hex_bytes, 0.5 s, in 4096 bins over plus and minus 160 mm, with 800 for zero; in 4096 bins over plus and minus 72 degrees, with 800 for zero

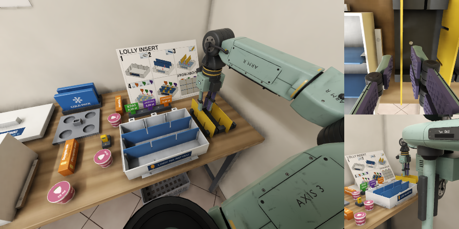R 136 366 432, 0 100 0, 94 0 35, 24. Base. Head -1 44. Camera 475, 0 70 72, 100 0 0

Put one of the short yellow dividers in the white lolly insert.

805802979800800800FFF800800800800800
